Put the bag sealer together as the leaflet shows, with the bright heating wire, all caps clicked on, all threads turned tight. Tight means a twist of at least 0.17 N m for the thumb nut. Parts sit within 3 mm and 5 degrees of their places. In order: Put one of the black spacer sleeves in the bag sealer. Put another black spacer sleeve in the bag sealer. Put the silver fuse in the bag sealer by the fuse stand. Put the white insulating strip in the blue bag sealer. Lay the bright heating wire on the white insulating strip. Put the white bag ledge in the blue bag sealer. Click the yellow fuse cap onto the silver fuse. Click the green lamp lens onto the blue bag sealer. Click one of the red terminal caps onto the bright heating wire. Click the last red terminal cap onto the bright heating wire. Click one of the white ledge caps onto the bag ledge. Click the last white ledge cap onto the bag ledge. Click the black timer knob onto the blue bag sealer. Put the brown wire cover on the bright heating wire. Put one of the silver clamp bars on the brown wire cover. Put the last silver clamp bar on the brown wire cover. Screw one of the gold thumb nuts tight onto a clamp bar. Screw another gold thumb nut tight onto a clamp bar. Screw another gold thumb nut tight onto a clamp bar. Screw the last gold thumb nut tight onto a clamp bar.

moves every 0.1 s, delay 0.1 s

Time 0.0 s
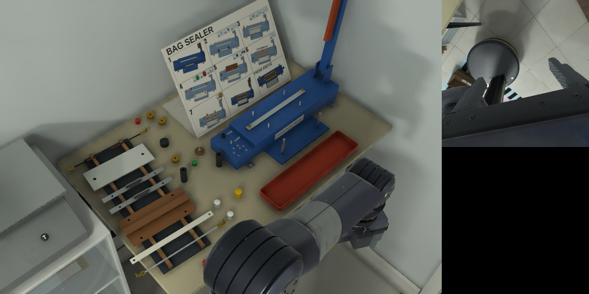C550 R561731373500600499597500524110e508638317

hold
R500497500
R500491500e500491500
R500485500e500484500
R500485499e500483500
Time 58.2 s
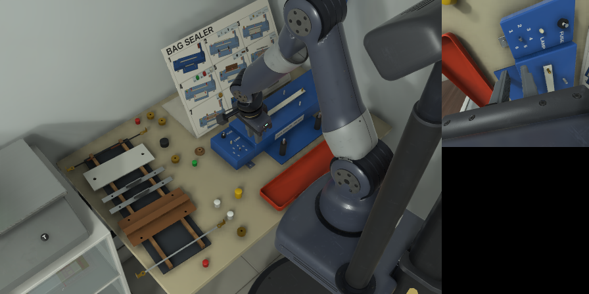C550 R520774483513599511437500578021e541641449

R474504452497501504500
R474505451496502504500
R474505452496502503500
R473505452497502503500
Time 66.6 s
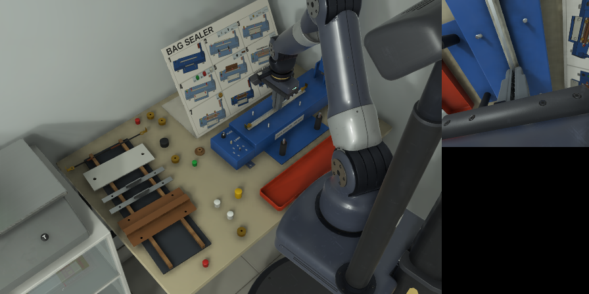C550 R542779525501600500434500575003e557652478

hold
hold
R501500499500500500510
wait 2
R500499500
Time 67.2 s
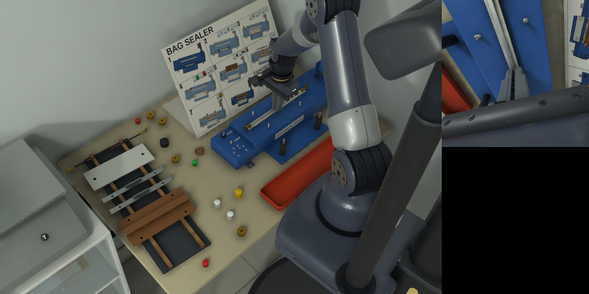C550 R542780525501600500434500575003e557652478

hold
hold
R499493498
R495480496
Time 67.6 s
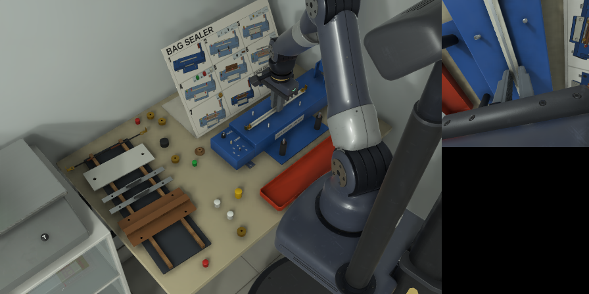C550 R542780525501600500434500575013e557652477

R484475490
R468480482
R457489476499501500500
R454497474
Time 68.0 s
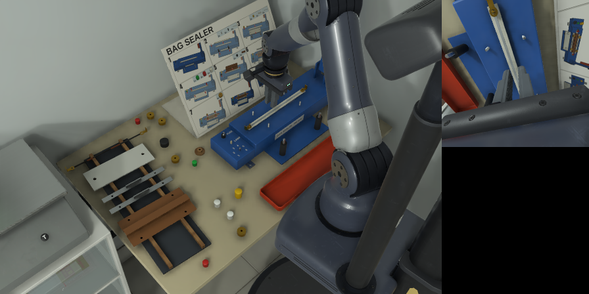C550 R532771520501600500434500575013e552647469

R453501474500501500540
R452503473500501500540
R452503473500502501540
R453503474500502501540
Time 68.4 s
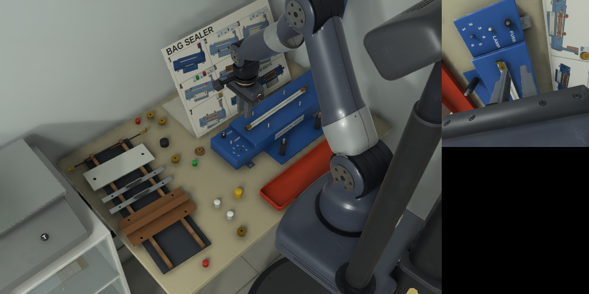C550 R510772508501600500435501576029e541648464

R453503475500501501540
R451502476500501501540
R450502478499502500538
R449503480
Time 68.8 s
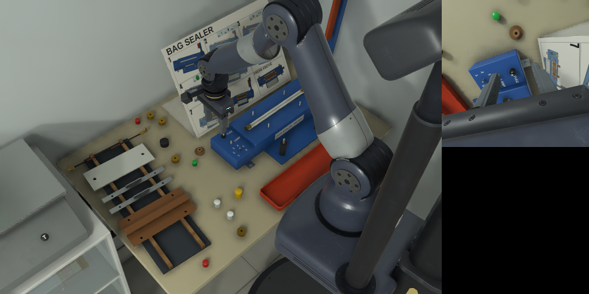C550 R489773498501600501437500578065e530652459

R448503482500501501500
R448503484500502501500
R448502485
R447502486500501501500
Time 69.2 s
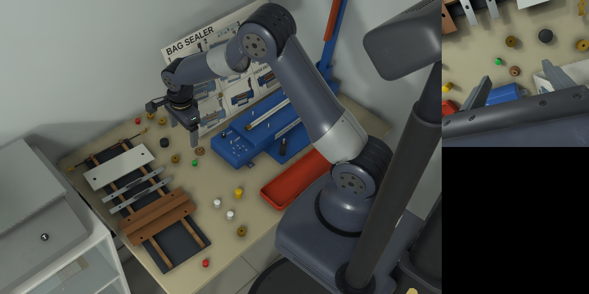C550 R466774491501600500439500580090e517661456

R448502486500502501500
R449503486
R448505486500501500500
R449508486
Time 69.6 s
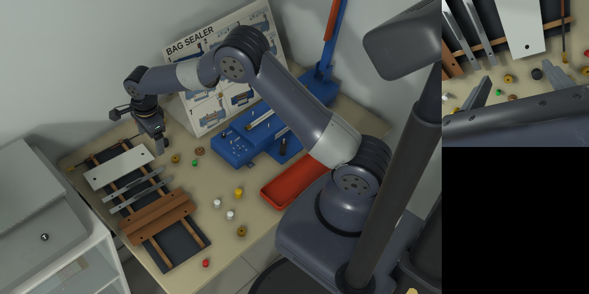C550 R442776485501600500441500581090e505674453

R459513489
R476517494
R490515498
R497507499
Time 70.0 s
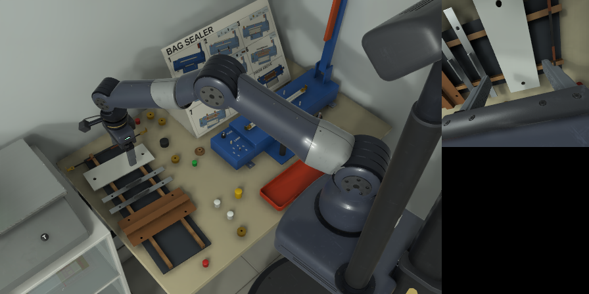C550 R427782481502600501441501581090e497688451

R500500500
R501498500500500501500
hold
hold
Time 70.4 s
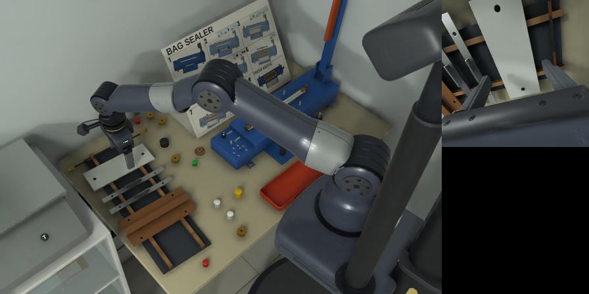C550 R426783481501600501441500581090e497688451

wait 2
R502499501
hold
R502499501
hold
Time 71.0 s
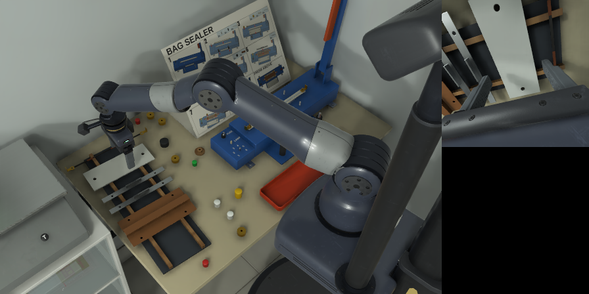C550 R427783481501600501441500581090e497688451

hold
R497505497500501500500
R493510494
R493510493
R495506495
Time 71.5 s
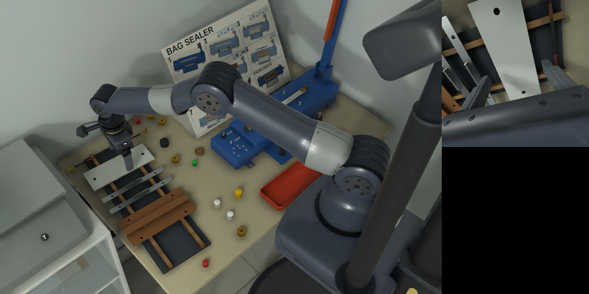C550 R425786479501600501442500582090e495692451

R497508498
R500512500
R501511500
R501507500
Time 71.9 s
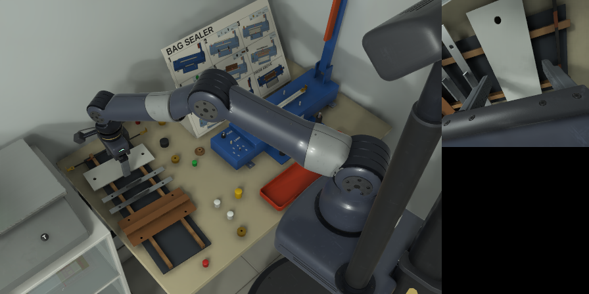C550 R423791478501600501442500582090e494696451

R501502500
hold
hold
R501499500500501500460
